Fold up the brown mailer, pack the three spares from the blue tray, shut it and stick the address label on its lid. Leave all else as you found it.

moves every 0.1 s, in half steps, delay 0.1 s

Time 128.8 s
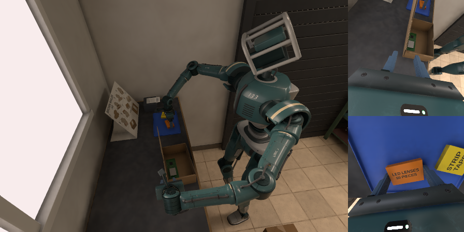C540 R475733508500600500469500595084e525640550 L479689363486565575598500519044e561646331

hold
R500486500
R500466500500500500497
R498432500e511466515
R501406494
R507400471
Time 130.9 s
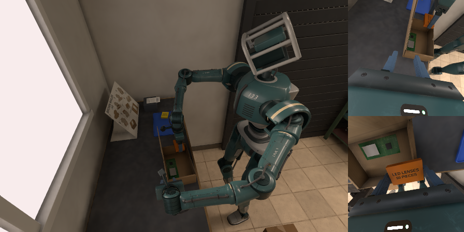C540 R494710428501600500481500598084e507632498 L479689362486565575598500519044e561646331

R508500461
hold
R500500500498500501500
hold
hold
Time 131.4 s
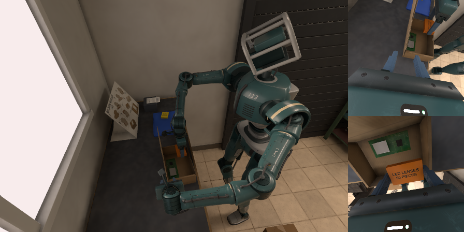C540 R495710423500600500481500598084e508633494 L479688363486565575598500519044e561646331

R500538500
R500576500
R500594500
R498586500
R500568500e506536485
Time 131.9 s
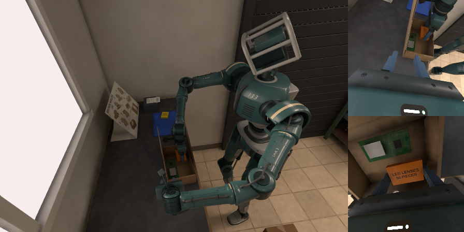C540 R495725423500600500482500598084e508640492 L479689363486565575598500519044e561646331

R502544500500500500508
R500522500
hold
hold
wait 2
R500470500
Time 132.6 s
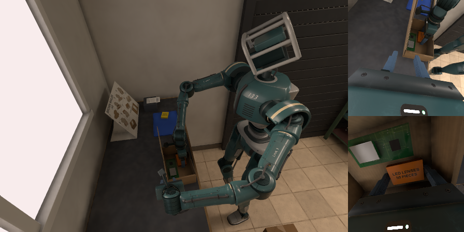C540 R495733423500600500481500598092e509646489 L479689363486565575598500519044e561646331

R500436500
R500406500e492444516
R498396508500498500497e492434523
R490412539500488500500
R481442576500476500500
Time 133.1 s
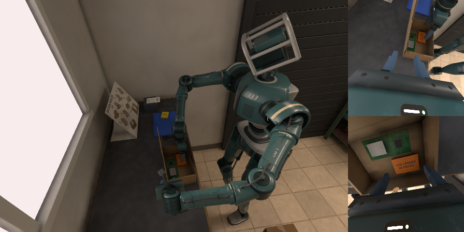C540 R495716423500600499481501598091e508636493 L479689363486565575598500519044e561646331

R474476603500468498497
R469494614500466498500
R470502618502464500497e515490597
R471502616502464500500
R469502616500462500497
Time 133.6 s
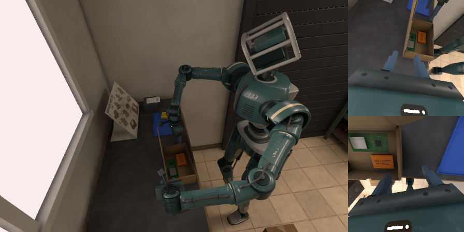C540 R487708452500600499452500588083e510630523 L479688363486565575598500519044e561646331

R468504618500462500500
R471502616502460500497e536496579
R471500616502460500500e538494571
R471500616502458500497
R469502616502458500500
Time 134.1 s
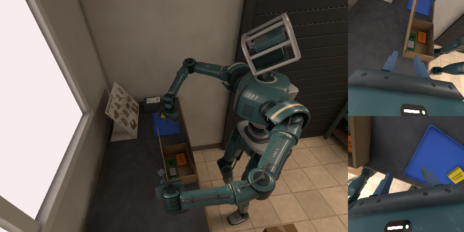C540 R480709480500600499427500568077e518630540 L479689363486565575598500519044e561646331

R469504616502456500500
R469502616500454500500
R471504616500454500500e535500540
R471510616502458500500
R470524610502464500500
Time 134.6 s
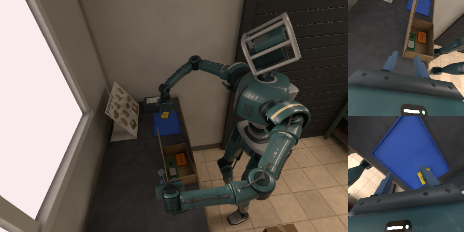C540 R472710514500600499405501530074e530632556 L479688363486565575598500519044e561646331

R474542603502474500500
R480550581502486500500
R485546558
R491528529500498500500
hold
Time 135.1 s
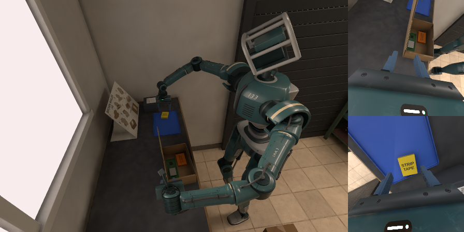C540 R466720536501600500401501515074e531637558 L479689363486565575598500519044e561646331

hold
hold
R500500500
hold
R500518500
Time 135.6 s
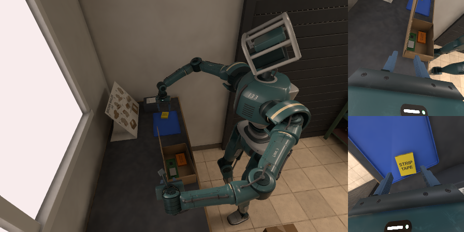C540 R466721536501600500401501514074e531637558 L479689363486565575598500519044e561646331

R499548498
R497564497500498500500e481520479
R496558499
R500538500
R502518500
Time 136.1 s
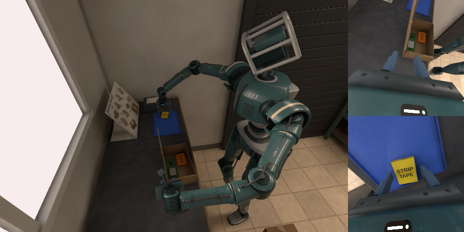C540 R465733536501600500401501514074e528642554 L479689363486565575598500519044e561645331

hold
hold
R500500500500500500497
R500500500
R500500500500500500497
hold
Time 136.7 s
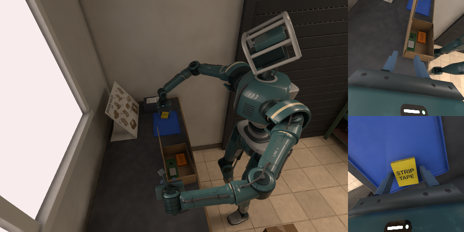C540 R465734536501600500401501514068e528642554 L479689363486565575598500519044e561645331

R500500500500500500497
hold
R500500500500500500497
hold
R500500500500500500497
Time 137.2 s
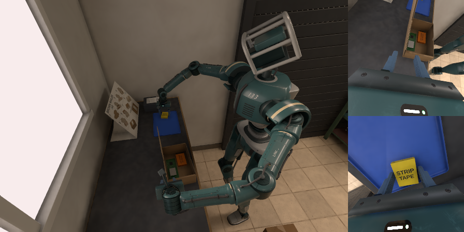C540 R465734536501600500401501514062e528642554 L479688363486565575598500519044e561645331

hold
R500500500500500500497
hold
R500500500500500500497
hold
hold
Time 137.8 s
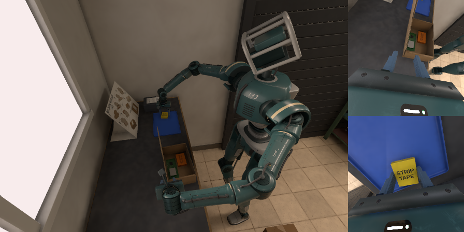C540 R465734536501600500401501514055e528642554 L479689363486565575598500519044e561645331

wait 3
R500482500
R500460500
R500422498
R502394490
R510396459500498500500
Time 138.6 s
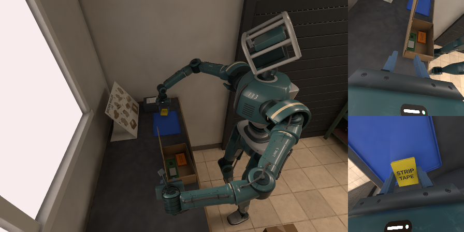C540 R465722535500600500401500514055e530639556 L479689363486565575598500519044e561645331

R519424424500494500500e500466500 Le498500500
R524460395500490500500e485478486
R528486381500490498500e474486473
R529500375500490498500e464496462
R529502375500490500500e458496452
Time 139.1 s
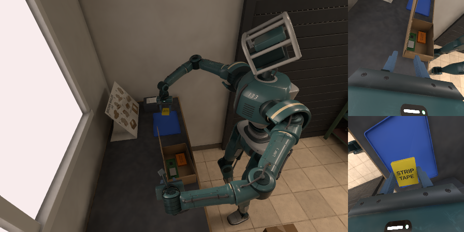C540 R472709508500600501400500506055e527631553 L479689363486565575598500519044e561646331

R531502376498490500500e461496451
R529502375498490500500e455496439
R529502375498490500500e457496433
R529502375500490500500
R531502378500492500500
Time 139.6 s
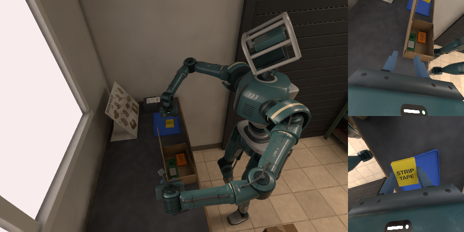C540 R480709476500600501400500497055e516630536 L479689363486565575598500519044e561646331

R529500377498492500500
R531502378498492500500e468504407
R531502376500492500500e473500401
R529502375500492500500e479506394
R531504378500494500500e488512394
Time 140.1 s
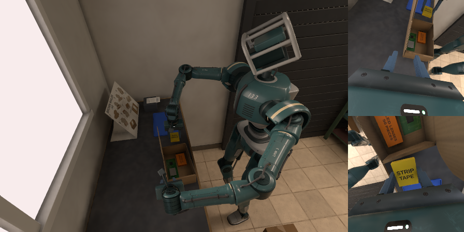C540 R488710443500600501401500490055e508632511 L479689363486565575598500519044e561646331

R531500378498494500500e496510394
R531500378498494500500e504512387
R529500377500494500500e512514386
R530502380500492502500e522518386 Le500500500
R524502397e527514402
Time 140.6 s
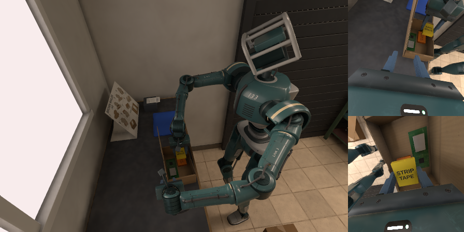C540 R496710410501600501401501484055e510636481 L479689363486565575598500519044e561646331

R518500422498496501500
R511500457
R504500484500498500500
hold
hold
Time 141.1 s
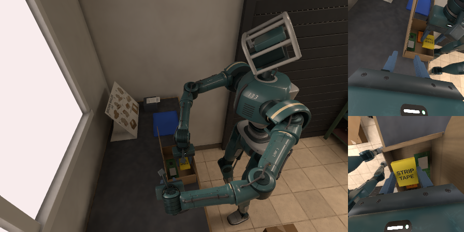C540 R498710399500600501402501482055e514637470 L479689363486565575598500519044e561645331

R498538501
R498576500
R500594500
R500586500
R502568500
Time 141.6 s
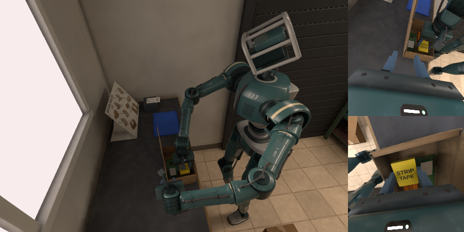C540 R498727399501600501402501482055e516648468 L479689363486565575598500519044e561645331

R500546500500500500506e511522488
R498522500
R500506500
hold
hold
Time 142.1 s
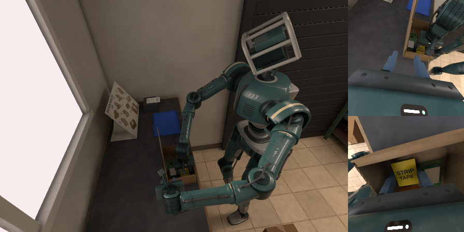C540 R498734399501600501402501482055e518651466 L479688363486565575598500519044e561645331

hold
hold
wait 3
R500472500
R500440500
R500410500
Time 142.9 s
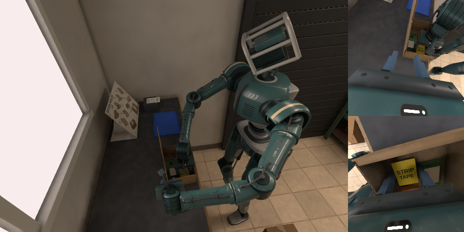C540 R498732399501600501402501482061e517650467 L479689362486565575598500519044e561645331

R499400504498500500497e481438528
R493408529494500499500e472436553
R487428559488500497497
R482456586483500496500
R479476600479500495497
